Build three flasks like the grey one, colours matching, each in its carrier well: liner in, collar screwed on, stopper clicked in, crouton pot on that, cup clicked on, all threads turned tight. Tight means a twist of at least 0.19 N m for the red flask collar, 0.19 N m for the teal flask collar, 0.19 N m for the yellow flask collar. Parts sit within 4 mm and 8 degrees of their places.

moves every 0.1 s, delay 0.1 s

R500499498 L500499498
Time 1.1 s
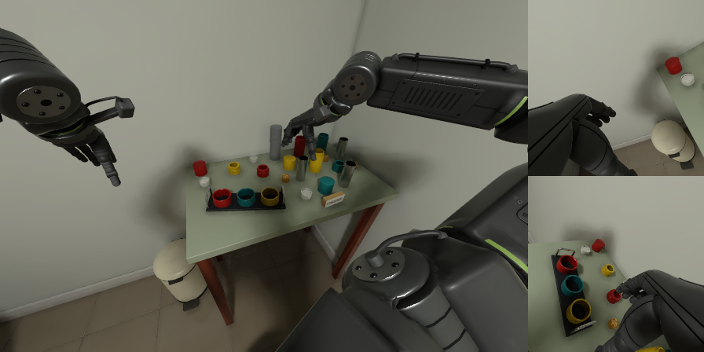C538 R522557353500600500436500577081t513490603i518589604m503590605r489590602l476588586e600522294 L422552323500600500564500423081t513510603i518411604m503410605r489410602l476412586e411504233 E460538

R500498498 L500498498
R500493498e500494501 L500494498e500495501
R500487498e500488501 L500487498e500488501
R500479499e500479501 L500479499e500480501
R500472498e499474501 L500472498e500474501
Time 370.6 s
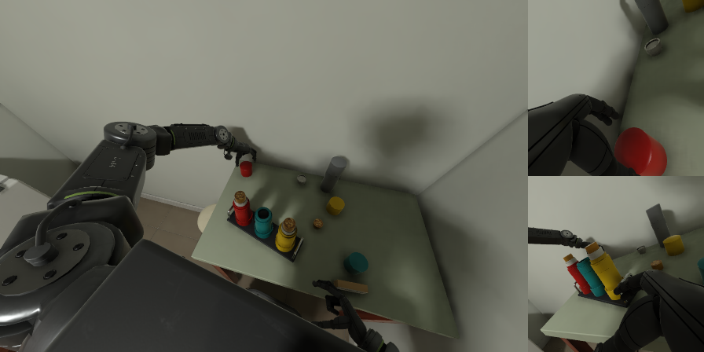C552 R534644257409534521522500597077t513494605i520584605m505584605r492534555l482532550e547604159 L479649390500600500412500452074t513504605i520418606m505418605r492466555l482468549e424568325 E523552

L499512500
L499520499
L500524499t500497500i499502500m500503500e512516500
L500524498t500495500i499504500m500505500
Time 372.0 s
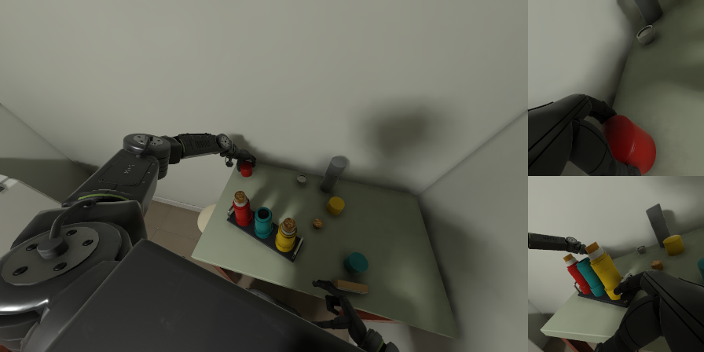C552 R534644257409534521522500597077t513494605i520584605m505584605r492534555l482532550e547604159 L479659390500600500412500453056t513496604i520427606m505428605r492466555l482468549e429576325 E523552

Lt501480498i499508499m500509498
L500497498i499509500m500511498l500500498
L500490493500502500500r500500498l500500498
L500480486500506500500r500500498
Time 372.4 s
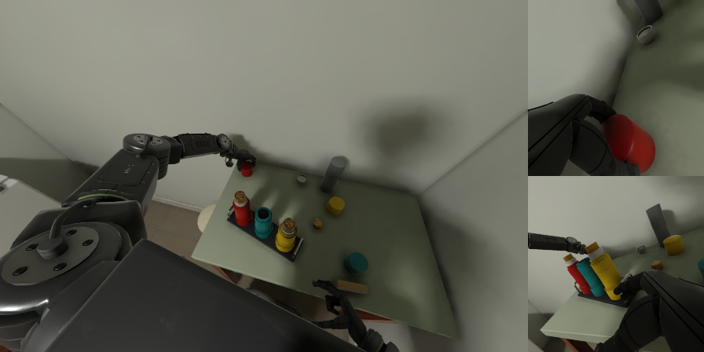C552 R534644257409534521522500597077t513494605i520584605m505584605r492534555l482532550e547604159 L479659390500600500412500453053t513493605i520427605m505428605r492466553l482467547e429576325 E523552

L501467474500512500500r500500498l500500498
L501456464500517500500
L501450455500521500500r500500498l500499498e461463490
L501447449500524500500
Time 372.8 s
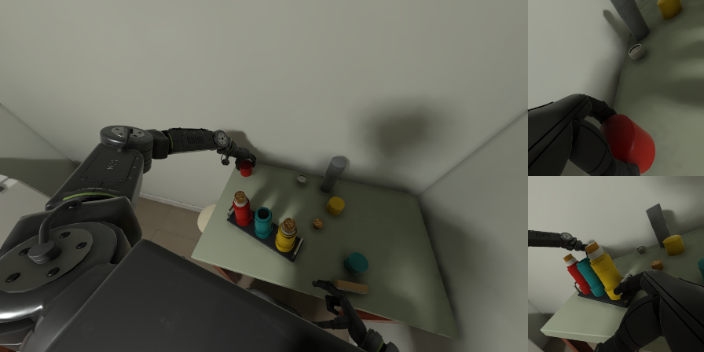C552 R534644256408534521522500597077t513494605i520584605m505584605r492534555l482532550e547604159 L479650383500600500407500463053t513493605i520428606m505428605r492466550l482467545e422570324 E523552

L501446446500525500500r499500498
L502447445499526500500
L502447445499526500500
L502447445499526500500i499509499r500499499l500499499
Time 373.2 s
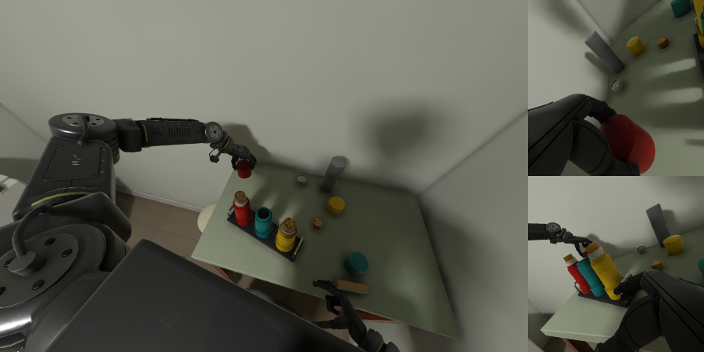C552 R534643257408534521522500597077t513494605i520584605m505584605r492534555l482532550e547604159 L479636370500600501401500485053t513493605i520428606m505428605r491466548l482466544e411559320 E523552

L502447445499526500500
L501447445499526500500e478482483
L501448445499526500500
L501451445499526500500
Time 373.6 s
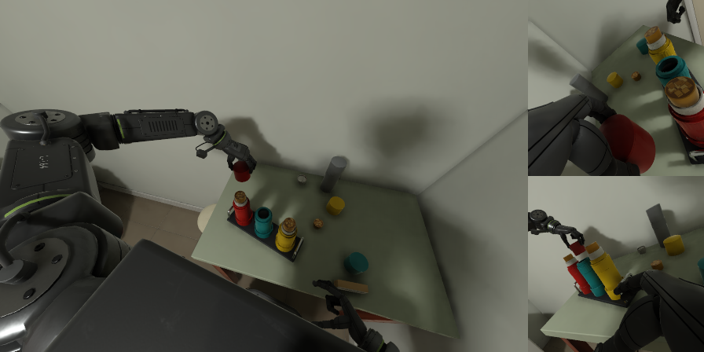C552 R534643257409534521522500597077t513494605i520584605m505584605r492534555l482532550e547604159 L480618352500600501401500514053t513493605i520428605m505428605r492465548l482465543e403554314 E523552

L502457445499526501500
L502466448499525501500r500499499
L501483455499522501500
L501500464499518500500
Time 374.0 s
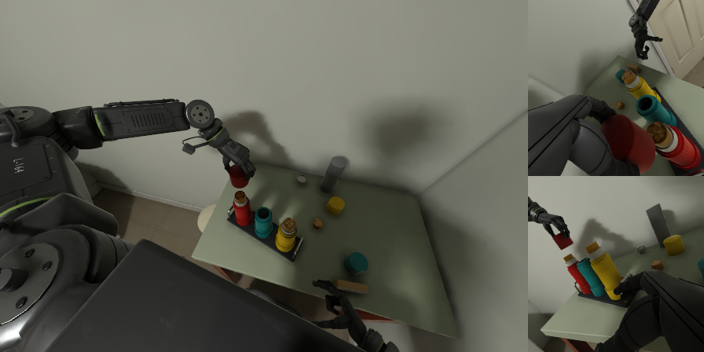C552 R534644257409534521522500597077t513494605i520584605m505584605r492534555l482532550e547604159 L480606336500600501408500540053t513493605i520428605m505429605r492465547l482465543e398551310 E523552

L501515476499512500500
L501522486
L501519493
hold
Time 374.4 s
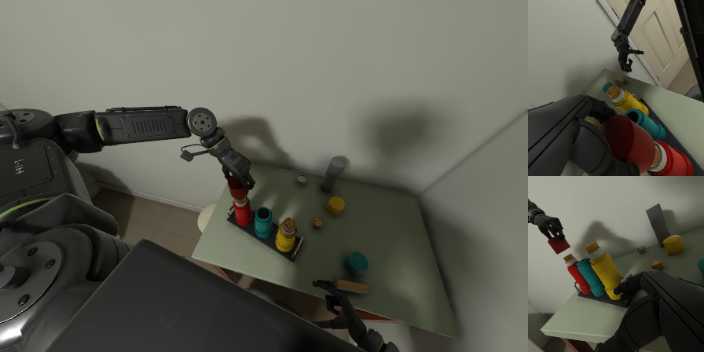C552 R534644257409534521522500597077t513494605i520584605m505584605r492534555l482532550e547604159 L480610329500600500414500551053t513493605i520428605m505429605r492464547l482465543e398551310 E523552

hold
L500501498
hold
hold
hold
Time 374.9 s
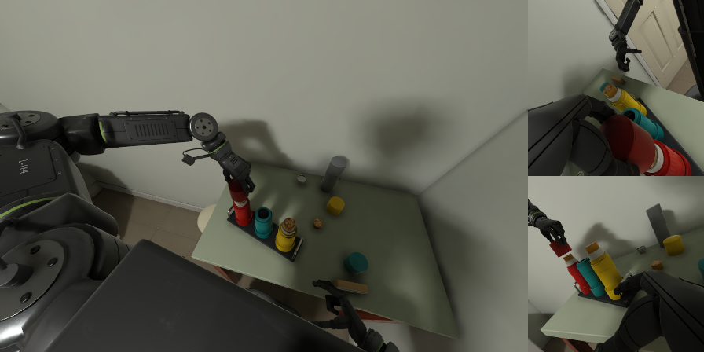C552 R534644257409534521522500597077t513494605i520584605m505584605r492534555l482532550e547604159 L480612328500600500414500551053t513493605i520428605m505429605r492464547l482465543e398552310 E523552

L500503500
L499508500501501500500
L499513500
L500517499
L500520499
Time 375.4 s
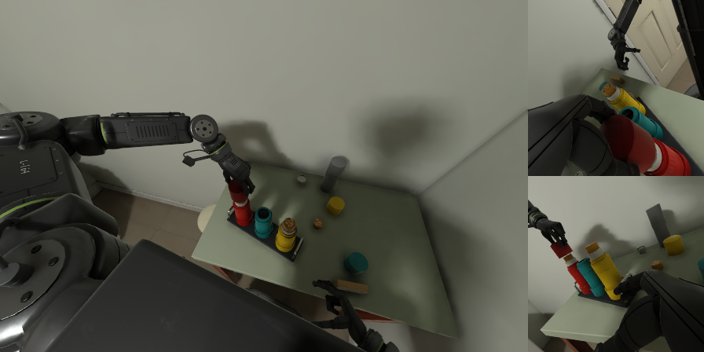C552 R534644257409534521522500597077t513494605i520584605m505584605r492534555l482532550e547604159 L480614328500600501415500552053t513493605i520428605m505429605r492464547l482465543e398553310 E523552

L501522499e505503505
L500521499
L500518499
L500516499
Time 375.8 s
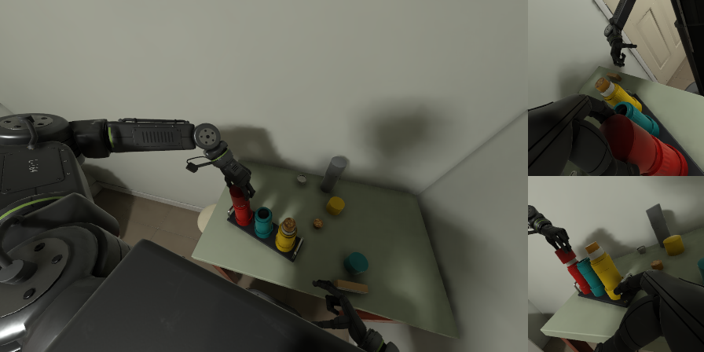C552 R534643257409534521522500597077t513494605i520584605m505584605r492534555l482532550e547604159 L480620328500600501415500552053t513493605i520428605m505429605r492464547l482465543e399554311 E523552

L500513499
L500509499
hold
L501502499
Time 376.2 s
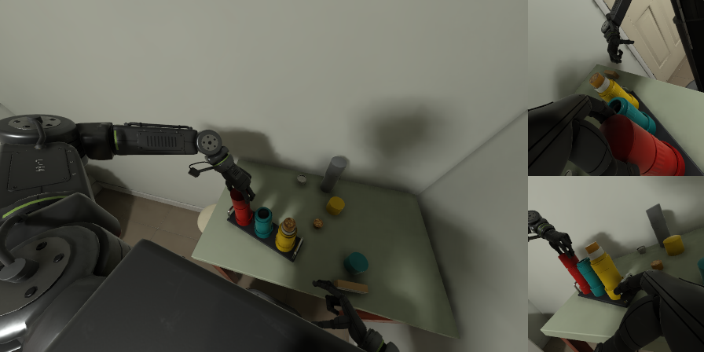C552 R534643257409534521522500597077t513494605i520584605m505584605r492534555l482532550e547604159 L480625328500600501415499552053t513493605i520428605m505429605r492464547l482465543e400555312 E523552

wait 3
Lt501476497i499511500m500512498
Lt502463491i498518498m500519495r500500501
L500503499t503458488i498521497m500521494
L500507499t503457487i498522497m500522494r500499500
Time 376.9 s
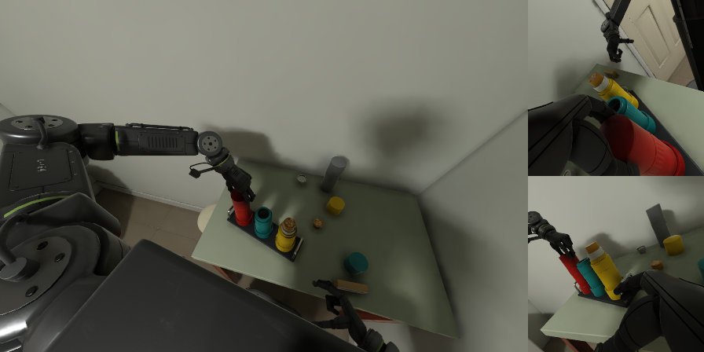C552 R534643257409534521522500597077t513494605i520584605m505584605r492534555l482532550e547604159 L480625328500600501415499552052t513493605i520428605m505429605r492464547l482465543e400555312 E523552

L500511499
L500513499
L500513499
hold
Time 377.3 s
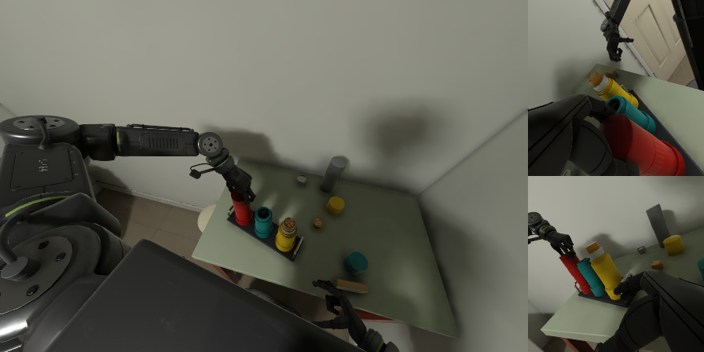C552 R534644257409534521522500597077t513494605i520584605m505584605r492534555l482532550e547604160 L480626329500600501415500552051t512493605i520429605m505429605r492464547l482465543e401556313 E523552

L499506500
L499500500
L499496501
L500492500
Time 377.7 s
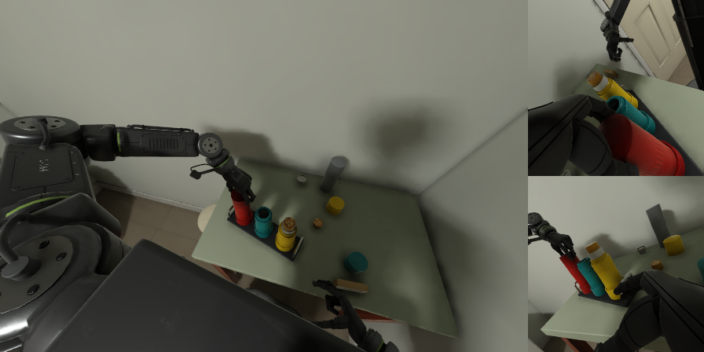C552 R534644257409534521522500597077t513494605i520584605m505584605r492534555l482532550e547604160 L480626329500600501415500552051t512493605i520429605m505430604r492463547l482465543e400556313 E523552

L500492500
hold
hold
hold
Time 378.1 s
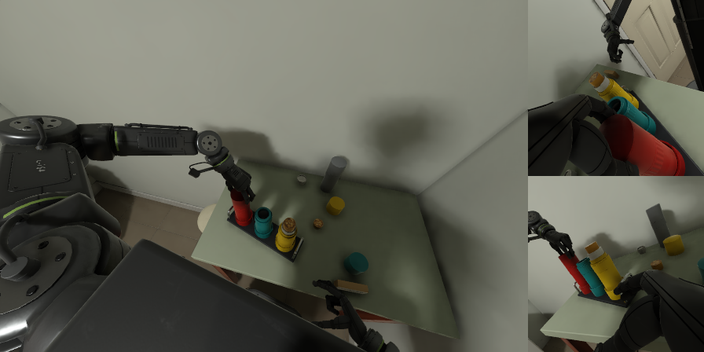C552 R534643257409534521522500597077t513494605i520584605m505584605r492534555l482532550e547604159 L480625328500600501415500552051t512493605i520429605m506429605r492463547l482465543e400555312 E523552

hold
hold
L500502499
L500505499t503467492i498516498m499517496
Lt501488499i499506500m500506499
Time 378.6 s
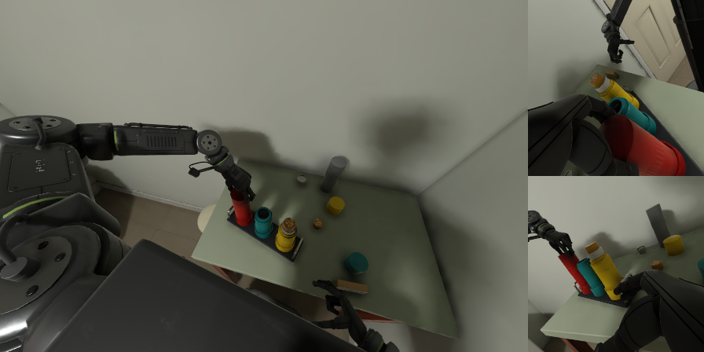C552 R534643257409534521522500597077t513494605i520584605m505584605r492534555l482532550e547604159 L480624328500600501415500552051t512493605i520429605m506429605r492463547l482465543e400555312 E523552

Lt500501500i500499500m500499500
Lt500501500i500499500
Lt500501500i500498500m500498500
Lt500501500i500498500m500498500
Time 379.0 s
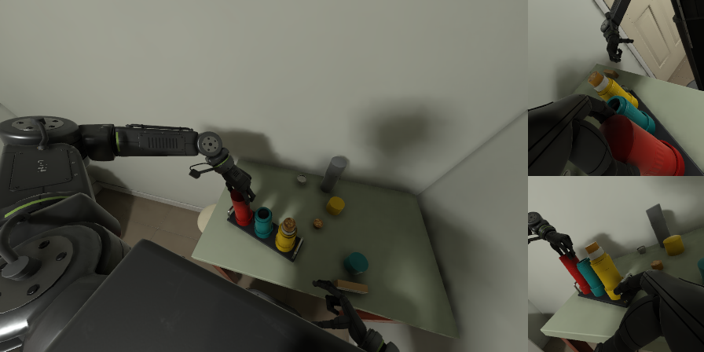C552 R534643257409534521522500597077t513494605i520584605m505584605r492534555l482532550e547604159 L480626328500600501415500552056t512496604i520427605m505428605r492463547l482465543e400556312 E523552

Lt500505499i500494500m500494500r500501501l500501501
Lt500510499i500490500m500489500r500500503l500500502
Lt500508500i500491500r500501504l500501503
Lt500504500i499496499m500496500l501502504
Li499501500r500502504l501502504
